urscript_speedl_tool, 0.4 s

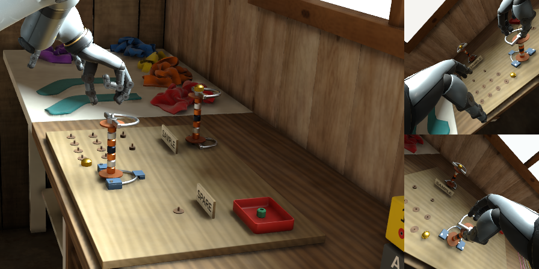R -191 418 1478, 4 100 1, 93 -4 38, 38, tips 17 20 124, 26 74 125, 6 75 125, -13 41 63. L -341 389 1656, -1 100 0, -97 -1 -23, 96, tips 17 13 122, 29 -106 123, 6 -107 125, -18 -107 121. Base. Camera 630, 2 32 95, 100 -7 0

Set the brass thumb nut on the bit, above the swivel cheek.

speedl(in_tool([0.130, -0.037, 0.050, 0.09, 0.01, -0.98]), a=5) # right
rq_move(152) # right
set_thumb([0.000, 0.000, 0.000]) # right
set_index([0.000, 0.000, 0.000]) # right
set_middle([0.000, 0.000, 0.000]) # right
set_ring([0.000, -0.001, 0.003]) # right
speedl(in_tool([0.000, 0.000, 0.000, 0.00, 0.00, 0.00]), a=5) # left
rq_move(0) # left
set_thumb([0.000, 0.000, 0.000]) # left
set_index([0.000, 0.000, 0.000]) # left
set_middle([0.000, 0.000, 0.000]) # left
set_ring([0.000, 0.000, 0.000]) # left
set_base([0.000, 0.000, 0.000])
